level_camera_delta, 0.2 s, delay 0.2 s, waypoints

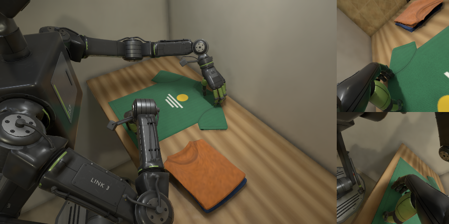R -157 641 579, 1 100 1, -51 0 86, 63, tips 15 8 125, 21 85 125, 4 86 125, -12 86 122, -26 84 111. L 156 639 772, 0 100 1, -52 -1 85, 62, tips 15 -8 124, 21 -85 125, 4 -86 125, -12 -86 122, -28 -90 109. Base. Camera 661, -3 68 73, 100 5 0

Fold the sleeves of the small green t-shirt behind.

R500503500500500501501t500499500i500499500m500500500r500500500l499504498 L500503501500500500499t500500500i500500500m500500500r500500500l500501500 B500500500
